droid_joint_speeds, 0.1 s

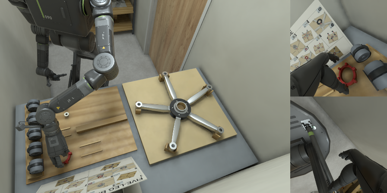R joints -21 5 -3 57 6 -66 60, -42 -211 488, -65 53 -54, 3 -69 -72, 96, tips 15 -12 123, 21 106 124, 4 106 125, -12 107 122, -28 104 102. L joints 77 23 -95 63 46 -67 84, 641 197 896, -1 0 -100, -86 -50 0, 94, tips 15 8 124, 24 -101 125, 6 -101 125, -10 -40 66, -21 -39 60. Torso joints 363. Base. Camera 812 534 1776, -55 -1 -84, -19 98 11

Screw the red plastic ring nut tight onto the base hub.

[0.00, 0.00, 0.00, 0.00, 0.00, 0.00, 0.00, 0.00, 0.000, 0.000, 0.000, 0.000, 0.000, 0.000, 0.000, 0.000, 0.000, 0.000, 0.000, 0.000, 0.000, 0.000, 0.000, -0.18, -0.09, -0.01, -0.19, -0.12, 0.16, 0.05, 0.02, 0.000, 0.000, 0.000, 0.000, 0.000, 0.000, 0.000, 0.000, 0.000, 0.000, 0.000, 0.000, 0.000, 0.000, 0.000, 0.000, 0.000, 0.000, 0.00]
